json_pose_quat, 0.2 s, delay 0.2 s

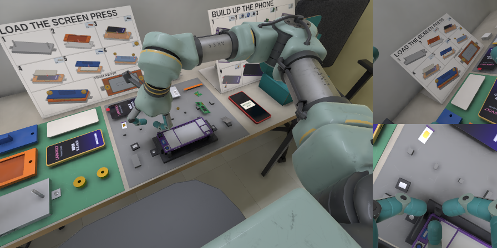R 464 -105 881, 26 15 -95, 2 -99 -15, 22, tips 0 -19 133, 16 9 133, -17 10 133. L 503 277 1047, 75 -66 -6, -66 -75 -1, 142, tips 0 82 147, 71 -41 147, -71 -41 147. Base. Head -27 49. Camera 94 -34 1288, 58 -30 -76, -45 -89 0
{"right": {"position": [0.464, -0.105, 0.881], "rotation": [0.077, -0.988, 0.000, -0.132], "gripper": 0.022, "thumb": [0.000, -0.019, 0.133], "index": [0.016, 0.009, 0.133], "middle": [-0.017, 0.010, 0.133]}, "left": {"position": [0.503, 0.277, 1.047], "rotation": [0.240, 0.680, -0.261, 0.642], "gripper": 0.142, "thumb": [0.000, 0.082, 0.147], "index": [0.071, -0.041, 0.147], "middle": [-0.071, -0.041, 0.147]}, "base": [0.000, 0.000, 0.000], "head": [-0.471, 0.855]}

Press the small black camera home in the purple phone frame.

{"right": {"position": [0.467, -0.102, 0.881], "rotation": [0.088, -0.985, 0.000, -0.150], "middle": [-0.016, 0.010, 0.133]}}
